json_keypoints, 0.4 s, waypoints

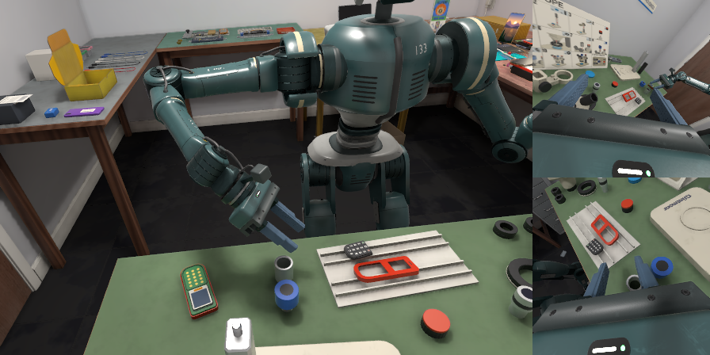R 425 -286 110, 33 70 -63, 91 -42 1, 46. L 365 249 292, 67 -72 -19, -67 -69 25, 110. Base. Camera 871 -359 567, -82 5 -58, 10 99 -5
{"right": {"points": [385.3, -370.2, 186.4, 394.5, -272.4, 109.9, 454.7, -299.9, 110.6]}, "left": {"points": [284.9, 335.2, 314.5, 321.5, 203.9, 308.2, 409.0, 294.2, 275.4]}, "base": [0.0, 0.0, 0.000]}

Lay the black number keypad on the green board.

{"right": {"points": [404.9, -273.6, 167.5, 369.7, -182.0, 90.8, 435.8, -179.9, 91.6]}, "left": {"points": [285.0, 335.3, 314.4, 321.5, 203.9, 308.1, 409.1, 294.2, 275.3]}}
